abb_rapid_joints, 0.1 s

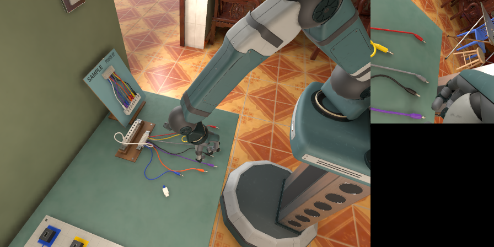R joints -38 43 103 64 147, 371 251 57, -18 28 -94, -43 -89 -18, 12, tips 17 28 107, 17 66 108, 6 44 74. Torso joints 629. Base. Camera 291 617 704, 26 -57 -78, -91 -42 1
MoveAbsJ [-38.0,43.2,103.5,63.6,147.0], vmax, fine, tool0;
g_MoveTo 11.8;
Set_thumb [17.2,28.0,106.7];
Set_index [17.4,65.8,107.7];
Set_middle [6.3,43.8,74.1];
Set_torso [629.3];
Set_base [0.0,0.0,0.0];

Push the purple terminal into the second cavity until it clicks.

MoveAbsJ [-39.3,47.7,99.9,69.0,151.6], vmax, fine, tool0;
g_MoveTo 11.6;
Set_thumb [17.2,27.8,106.5];
Set_index [17.2,66.2,108.1];
Set_middle [6.2,43.9,74.3];
